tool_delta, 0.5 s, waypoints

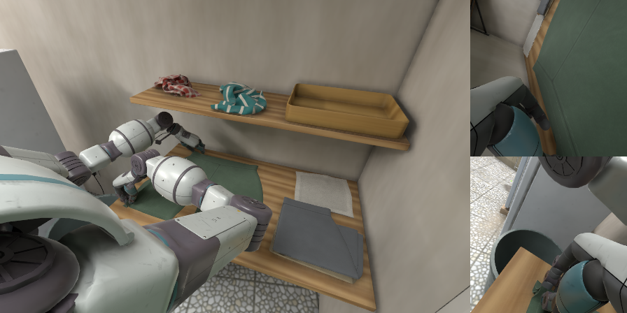R -431 703 669, -2 100 0, -94 -2 33, 0, tips 22 54 150, 30 72 154, 6 69 153. L -196 683 1035, 21 86 46, -94 4 34, 26, tips 21 -26 153, 22 -90 154, 9 -54 93. Base. Camera 1504, 1 57 82, 100 -2 0

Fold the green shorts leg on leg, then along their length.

R500499502500500500500t502514494i499484494m500495498 L509499505500500500501t500500500i500500500m500500500
